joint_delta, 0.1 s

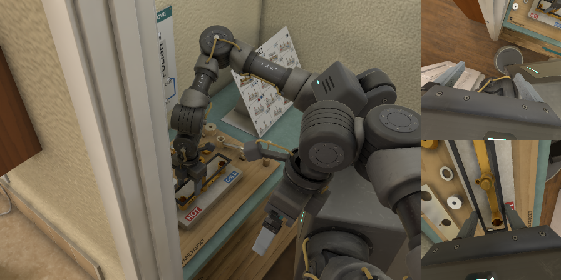R joints 105 21 -121 113 -60 3 -64, 471 -161 102, 1 2 -100, -89 45 0, 59. L joints 15 144 67 130 -70 78 160, 196 244 553, 21 2 -98, -36 -93 -10, 110. Torso joints 753. Base. Camera 217 658 1129, 16 -70 -69, -98 -21 0

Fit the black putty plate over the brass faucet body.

R496499499498501497499492 B500500500
